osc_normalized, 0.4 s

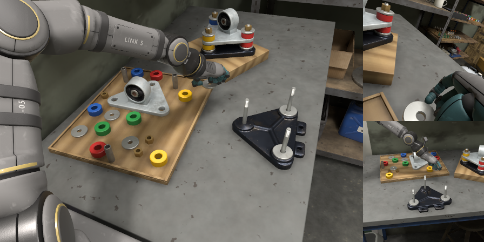R 624 -24 60, 35 22 -91, 54 -84 0, 24, tips 13 14 91, 13 64 92, 5 38 54. Base. Camera 12 -246 516, 66 34 -67, 41 -91 -6

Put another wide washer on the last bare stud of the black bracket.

[-0.255, -0.417, 0.209, 0.001, 0.012, -0.378, 0.79, 0.000, 0.022, 0.000, 0.004, -0.022, -0.005, 0.000, 0.000, -0.007, 0.000, 0.000, 0.000]
